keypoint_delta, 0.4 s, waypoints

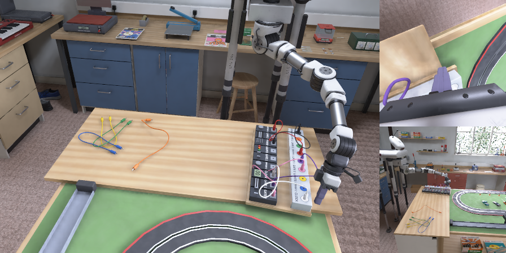R 492 850 732, -22 94 -27, -23 -32 -92, 0. Base. Camera 890, 1 58 81, 100 -2 0

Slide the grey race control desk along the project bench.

R470502501496499505495500506 B500500501
